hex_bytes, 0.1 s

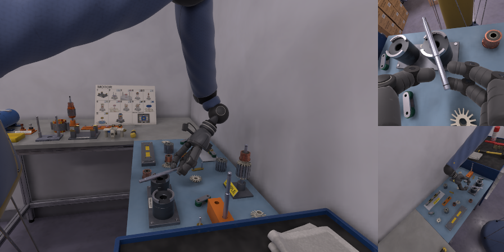R -27 351 633, -55 71 -44, -29 33 90, 17, tips 0 -21 159, 15 19 160, -15 19 160. Base. Camera 417, 1 28 96, 100 -4 0

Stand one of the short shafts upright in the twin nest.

800800800800800800E858008358018007EC8008007E77FB800800800
